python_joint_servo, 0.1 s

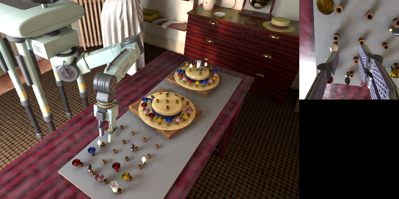R joints -43 109 79 115 -112 -82 6, 637 -168 920, 3 -16 -99, 98 18 0, 38. Torso joints 601. Base. Camera 1152 -604 1639, -44 64 -63, 82 57 1
arm.servo_j([-0.754, 1.894, 1.384, 2.004, -1.957, -1.433, 0.100])
arm.gripper.move(0.038)
torso.move(0.601)
base.move(0.000, 0.000, 0.000)

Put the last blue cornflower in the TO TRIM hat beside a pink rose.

arm.servo_j([-0.660, 1.870, 1.377, 2.035, -1.923, -1.434, -0.024])
